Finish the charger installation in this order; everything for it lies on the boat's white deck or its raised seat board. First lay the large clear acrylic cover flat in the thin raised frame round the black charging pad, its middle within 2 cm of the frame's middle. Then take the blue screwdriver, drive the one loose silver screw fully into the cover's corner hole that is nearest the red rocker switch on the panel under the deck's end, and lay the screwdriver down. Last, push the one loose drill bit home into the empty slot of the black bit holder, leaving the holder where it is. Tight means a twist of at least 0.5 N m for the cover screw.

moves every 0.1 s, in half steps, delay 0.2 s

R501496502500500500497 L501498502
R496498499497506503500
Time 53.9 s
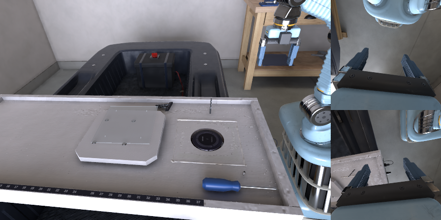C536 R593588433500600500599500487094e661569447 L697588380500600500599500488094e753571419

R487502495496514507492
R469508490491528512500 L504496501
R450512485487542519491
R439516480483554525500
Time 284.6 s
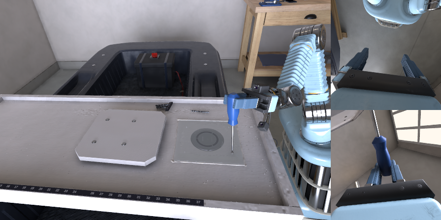C536 R537585372411475461544481412029e633575457 L698588380500600500599500488094e753571419

R502496490507486504500
R502496486510480502500
R500498484512478503500
R503498480514478503500
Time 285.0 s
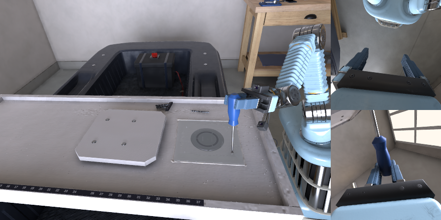C536 R537585370415474454550484415029e633575458 L698588380500600500599500488094e753571419

R505498481514478503500
R507498481514478503500
R506498483511478505500
R508498484511480505500
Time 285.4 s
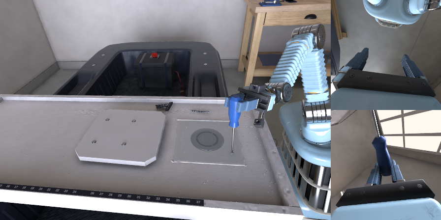C536 R537584366424477440563492423029e633575459 L698588380500600500599500488094e753571419

R510498486509482504500
R509498488509484504500
hold
hold
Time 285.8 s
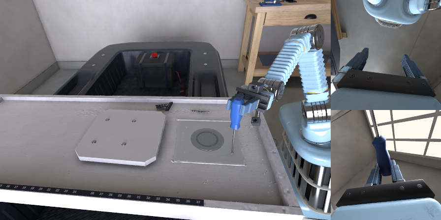C536 R539584362433479429573498431029e632576460 L698588380500600500599500488094e753571419

hold
R504498501502490500500
R504500499502480500500
R506498500501466502500
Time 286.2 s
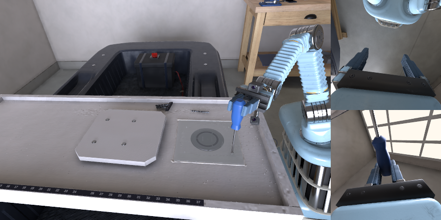C536 R539584362435480427575499434029e631576460 L698588380500600500599500488094e753571419

R507498498501458502500
R507498498501454502500
R509500498501452502500
R509500498501452502500
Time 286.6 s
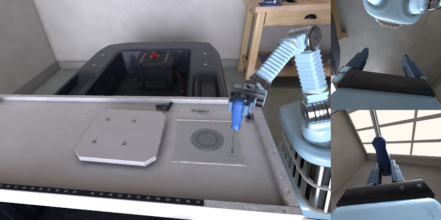C536 R540584361454479414588499453029e628577458 L698588380500600500599500488094e753571419

R509498498501452502500
R509498496501452502500
R509498498501454502500
R508498500500460502500
